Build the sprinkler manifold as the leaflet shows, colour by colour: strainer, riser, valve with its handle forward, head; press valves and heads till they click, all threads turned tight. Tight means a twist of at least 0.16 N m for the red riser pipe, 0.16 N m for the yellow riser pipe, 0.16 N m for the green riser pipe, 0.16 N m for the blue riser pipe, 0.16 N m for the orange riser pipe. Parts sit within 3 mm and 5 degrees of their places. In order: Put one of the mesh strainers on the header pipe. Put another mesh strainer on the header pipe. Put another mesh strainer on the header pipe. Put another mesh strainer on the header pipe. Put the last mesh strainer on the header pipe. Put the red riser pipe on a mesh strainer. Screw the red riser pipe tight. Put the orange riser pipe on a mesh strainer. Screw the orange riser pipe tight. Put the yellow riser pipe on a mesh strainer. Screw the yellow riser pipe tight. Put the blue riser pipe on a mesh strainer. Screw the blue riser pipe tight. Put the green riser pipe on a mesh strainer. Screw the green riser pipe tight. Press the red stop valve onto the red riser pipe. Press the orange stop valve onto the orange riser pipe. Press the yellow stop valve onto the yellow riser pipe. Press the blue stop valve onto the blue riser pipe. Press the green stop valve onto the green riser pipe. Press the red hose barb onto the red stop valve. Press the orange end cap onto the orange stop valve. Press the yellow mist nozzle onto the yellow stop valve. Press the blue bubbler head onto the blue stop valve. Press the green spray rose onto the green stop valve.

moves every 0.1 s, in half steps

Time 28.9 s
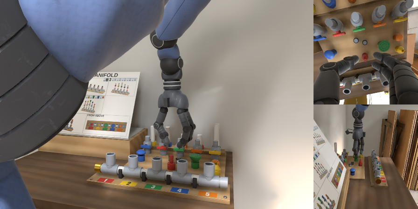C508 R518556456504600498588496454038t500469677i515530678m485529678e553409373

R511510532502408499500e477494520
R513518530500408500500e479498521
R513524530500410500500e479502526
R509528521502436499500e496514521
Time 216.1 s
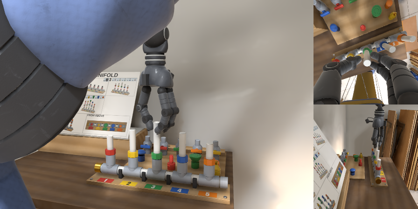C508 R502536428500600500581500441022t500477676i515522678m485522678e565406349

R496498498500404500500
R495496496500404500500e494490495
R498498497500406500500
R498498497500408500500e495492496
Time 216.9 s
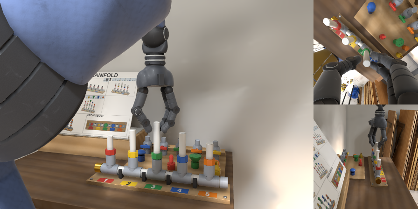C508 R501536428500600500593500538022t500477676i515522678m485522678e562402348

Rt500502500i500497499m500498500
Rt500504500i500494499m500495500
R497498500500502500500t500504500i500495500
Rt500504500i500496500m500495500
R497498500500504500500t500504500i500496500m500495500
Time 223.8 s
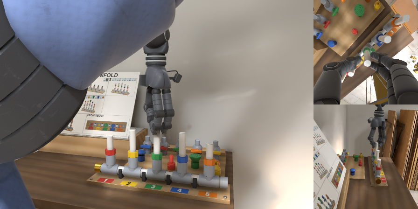C508 R502536428500600500548500412022t500477676i515522678m485521678e567408350

R495498496500408500500e492490496
R496498498500408500500
R496496498502408499500
R496496498502408499500e494490495
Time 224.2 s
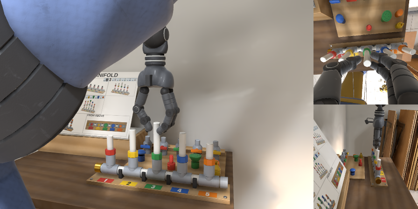C508 R501536428500600500594500465022t500477676i515522678m485521678e565406349

R496498495499408498500
R496498495499408498500e493492498
R498498497500408500500
R499496498500432500500e496494495
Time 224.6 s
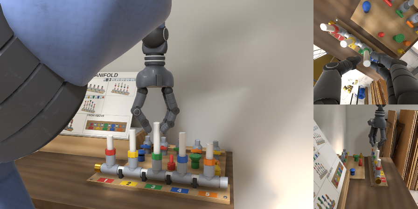C508 R501536428500600500595500533022t500477676i515522678m485521678e562403349

R497498500500470500500
hold
hold
Ri500499500
R498496497500502500500t500505500i500495500m500495500
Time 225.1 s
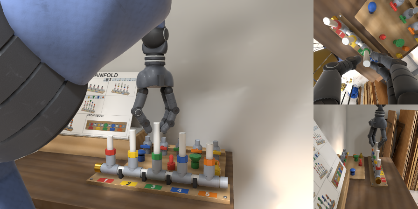C508 R501536428500600500592500539022t500477676i515522678m485521678e562402349

Ri500495500
R497498500500502500500t500505500i500494500
R497498500500504500500t500505500i500494500m500495500
R497498500t500505500i500494500m500495500
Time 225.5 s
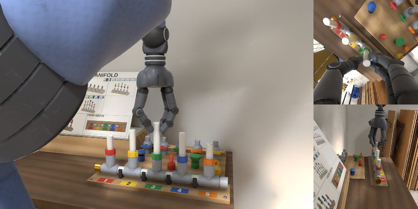C508 R501536427500600500593500537011t500482677i515515678m485516678e562402348

R497498500500502500500t500499500i500494500m500501500
R497498500500502500500t500508496i500494497m500494497
R497498500500510500500t500524488i500482491m500481491
R496498501500542500500t500531483i500478488m500476489
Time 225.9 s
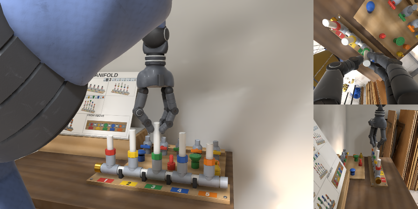C508 R501536427500600500594501533006t500484676i515511678m485515677e562403348

R497498502500576500500e508510504
R497496502500590500500t500531482i500478489m500474488
R498496501502594499500t500534479i500475487m500471486
R498496501500594500500t500538475i500471484m500468483e513516500
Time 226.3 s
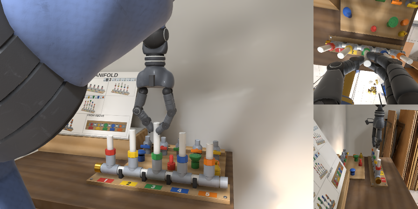C508 R501536428500600500595500470004t500486675i515510677m485514677e564405349

R498496501500594500500
R498496501500594500500e513514500
R498496501500594500500i500471484
R500496500500594500500e513514498
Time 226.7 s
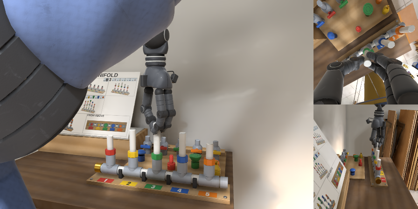C508 R502536429500600500552500414003t500486675i515510677m485514677e566408350

R499496498502594499500
R499496498502592499500
R497496500501592502500e515516496
R497494500501594502500
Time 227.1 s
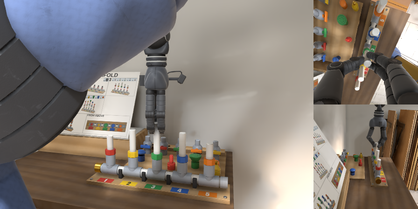C508 R503537429500600500483500402003t500486675i515510677m485514677e568410350

R496496498502594499500e512512499
R496496498502594499500
R496494498500594500500e512514499
R496496498501594502500
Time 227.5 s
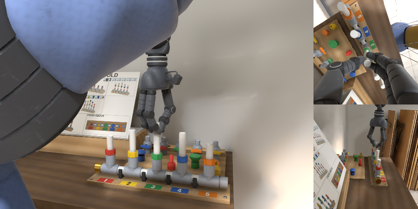C508 R503537428500600500422500438003t500486675i515510677m485513677e570413350

R494496499502594499500e512512499
R494494499502592499500
R494494499500592500500e507510500
R494496499500594500500
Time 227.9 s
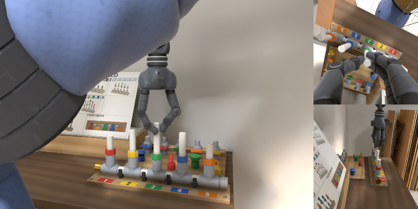C508 R503537427500600500400500505003t500486675i515510677m485513677e572415350

R493494500502594499500e508510501
R493494500502594499500
R494494502502596499500e508510501
R495494504501596502500i500478487
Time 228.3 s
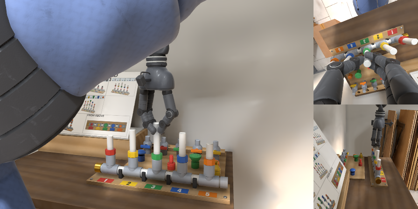C508 R503537426501600500428501569001t500486675i515504675m485515677e573417351

R494494505500580500500m500466482e507508500
R496492505500560500500i500482489e503504500
R496492505500536500500e503504498
Ri500485490
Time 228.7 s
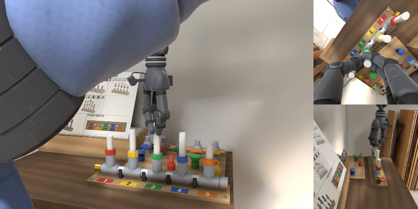C508 R502537426501600500465500594000t500487674i515501674m485515677e574418352

hold
hold
R496492505501530502500
R495492506501554502500i500486491m500465481
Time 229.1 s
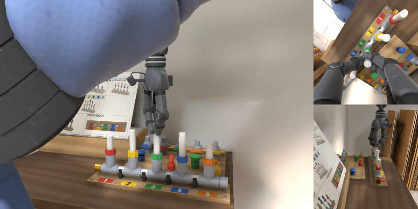C508 R502537426501600500474500597000t500487674i515500674m485516677e574419352

R498492507500554500500i500488492e504504499
R498492507498544501500e503502498
R498490507500526503500t500536477i500484488m500467483
hold
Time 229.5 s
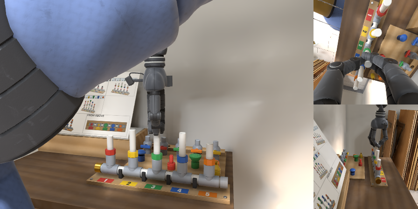C508 R502537426501600499504501600000t500488674i515497673m485516677e574419353

R500490507501504502500
hold
Rt500528484i500489492m500474488
Rt500510496i500496498m500491497
Rt500499500i500501500m500501500
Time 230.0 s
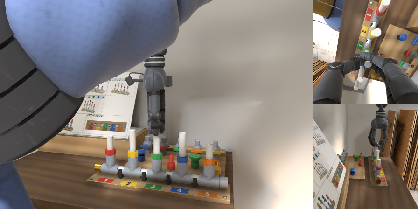C508 R502537426501600500505500600000t500487674i515497673m485516678e574419353

Rt500498500i500502500m500502500
Rt500498500i500504500m500503500
Rt500498499i500507500m500504500
Rt500487501i500529504m500513500
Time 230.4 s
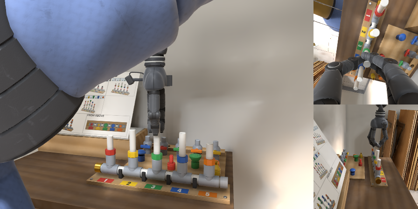C508 R502537427501600500506500600003t500482675i515497672m485520678e574419352

R501494502t500482501i500537505m500511500
Rt500486501i500543505m500507500
Rt500496501i500526503
R496494498i500504501
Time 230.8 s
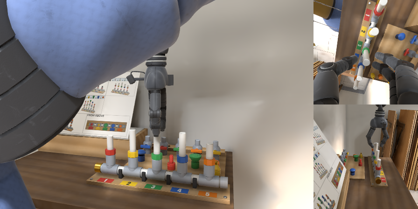C508 R502536427500600500506500600045t500466676i515538677m485530678e574419352

R494478499i500493501
R496462501500498500500t500501500i500491501
R498442511500490500500e488474484
R500434530500478500500e468448484
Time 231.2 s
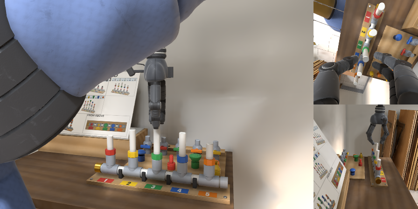C508 R502529428500600500503500600039t500468677i515531678m485530678e573415349

R503456560502464499500e453446511
R505490586502454499500e457474543
R508516597502446499500e469502561
R511528597503440500500
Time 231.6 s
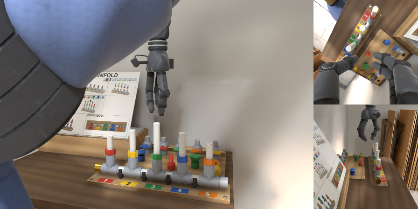C508 R504525445500600500469500595039t500468677i515530678m485530678e563408357

R510532593503438500500e486532568
R508536590503436500500e482532569
R506538591503436500500e472524566
R505538592504438499500e468522564
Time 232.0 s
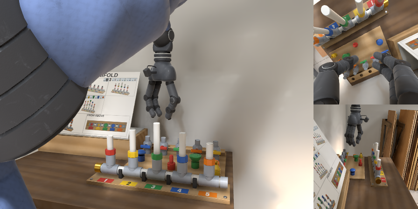C508 R507533466498600500428499570039t500468677i515530678m485530678e557413372

R505542589504442499500e468526567
R506546584503448500500e468528564
R505552566503458500500e477532555
R504552545503468500500e487534542
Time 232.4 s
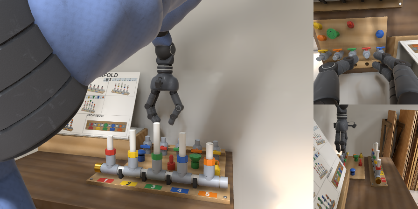C508 R509543484497600500407497537039t500468677i515530678m485530678e550418386

R501542522503482500500e498528527
R499528506
R496514498
R496508498
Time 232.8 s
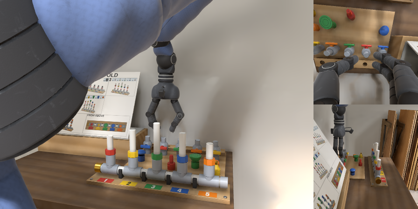C508 R510551487497600501404497529039t500468677i515530678m485530678e550422390

hold
R497500500
hold
hold
hold
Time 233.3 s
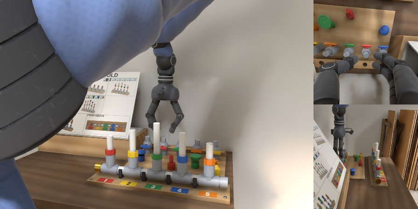C508 R510551487497600501404497529039t500468677i515530678m485530678e550422390

R499514498t500505500i500494500m500496500
R499530498
R497536500t500505500i500494500m500496500
R497534500t500505500i500494500m500496500
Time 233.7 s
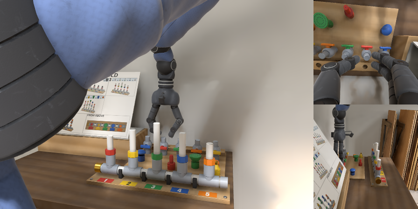C508 R510557487497600501404497529030t500473676i515525678m485526678e551426392

R497526500t500505500i500494500m500496500
R497516500t500505500i500494500m500496500
Rt500505500i500494500m500496500
Rt500505500i500494500m500496500
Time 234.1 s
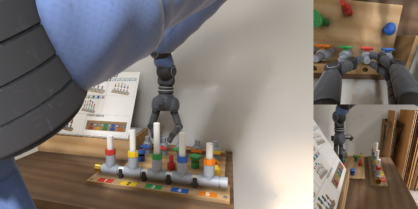C508 R510562487497600501404497529018t500479676i515518678m485521678e552429393

Rt500505500i500494500m500496500
Rt500505500i500494499m500496500
Rt500499500i500499499m500496500
R499500498t500499500m500496500
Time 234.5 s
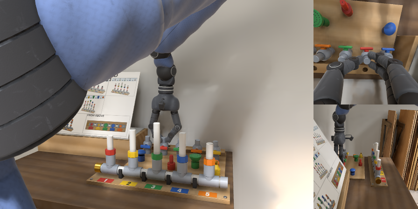C508 R510561487497600501404497529010t500483677i515514678m485517678e552429393

Rt500504499i500497499m500499500
Rt500510496i500493498m500496498
R497498500t500514495i500490497m500493497
Rt500512495e495500504
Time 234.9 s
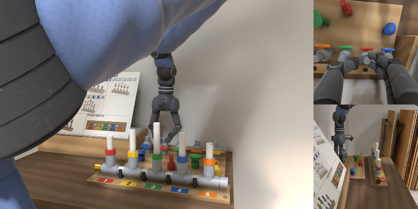C508 R510562487497600501404497529008t500484676i515514678m485516678e552429393

Ri500489496m500492497
Rt500512495i500488495m500491496
R499498498t500515494i500486495m500489496
R499492498
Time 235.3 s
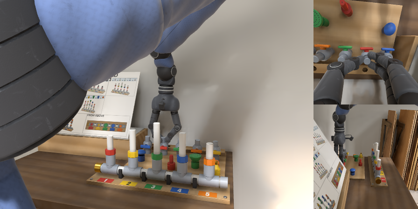C508 R510561487496600501404496529007t500485676i515514678m485516678e552428393

R499482498
R497466500t500514494
R494452495m500488495
R479438479t500512495i500490496m500489496
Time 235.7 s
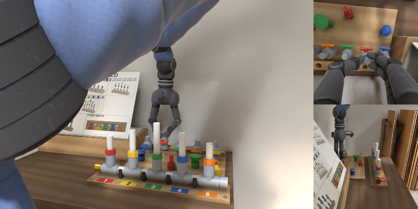C508 R509554486497600501404497529006t500486676i515511678m485517678e551425391

R461432459501500502500t500510496i500492497m500490497e500460467
R449434443t500512495i500491496m500489496e505460461
R443442435500500503500t500513494i500489496m500488495e508468461
R439448433498500504500t500514494m500487495e511474462
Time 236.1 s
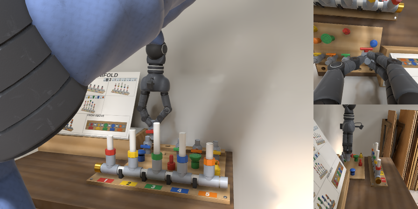C508 R498541473495600502405495529006t500486676i515511678m485516678e552416382

R436450433499498506500e512476463
R436450433i500489495e509474463
R437450430499500506500e509478463
R436450428e509480463
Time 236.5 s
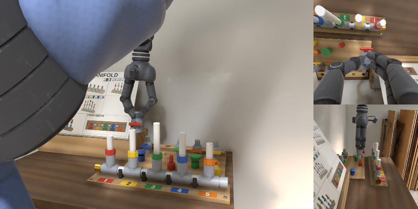C508 R484530458492600503405492529005t500486676i515511678m485516678e554409373

R437450430499500506500e506480465
R435454431e506482468
R436458433498500504500e504484472
R443478438498500504500e507492482
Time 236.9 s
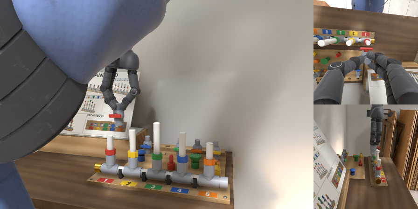C508 R470521444490599504405489529005t500486676i515511678m485516678e554404365

R453498448e508502494
R471514472e509510506
R488520491e510516510
R497516500t500512495i500492497m500489495e510514507
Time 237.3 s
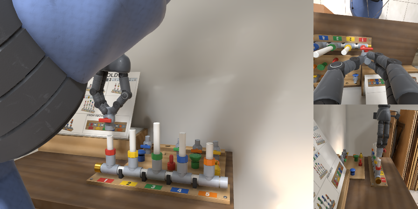C508 R466524438489599503405488529005t500486676i515511678m485516678e554404365

R497510500t500509496i500494498m500490496e508510504
Re506506501
hold
Rt500510496
R497498500
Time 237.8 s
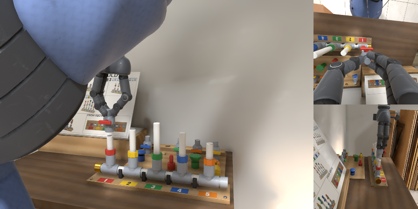C508 R466525438489599503405488529006t500485676i515511678m485516678e555405366

hold
hold
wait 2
R497504500496500501500
R499510498490500500500
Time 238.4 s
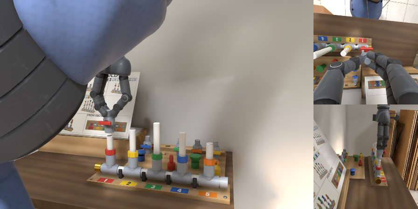C508 R466526438488599501405489529006t500485676i515511678m485516678e555406367

R499512498
R497510500
R496508498
R496508498
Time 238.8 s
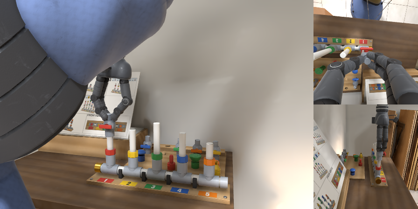C508 R466529438488599499405489529006t500485676i515511678m485516678e554407369

R497506500
hold
Rm500489496
Rt500512495i500493497m500488495
Rt500518492i500488495m500484493
R497500500t500530483i500478489m500474487
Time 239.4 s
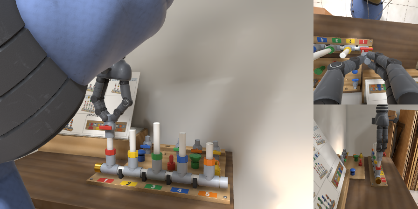C508 R466529438488599499405489529005t500485676i515511678m485516678e555408370

R497502500t500539475i500470484m500466482
R497508500t500538475m500465481
R498512497i500479488m500462479
R499514496t500535477i500486493m500460478e502504506
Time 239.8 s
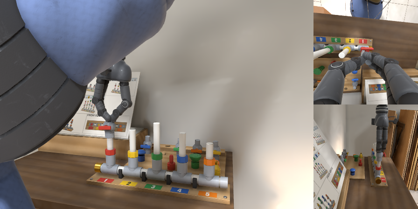C508 R466530439488599499405489529000t500489674i515500673m485518678e555409370

R499516496i500487494e500504507
R499516496
R499522496
R499526496t500535476i500480487m500465483
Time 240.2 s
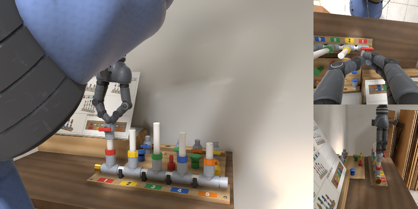C508 R466531439488599500405488529000t500490674i515500674m485519678e555409370

R499530496
hold
hold
R498518494
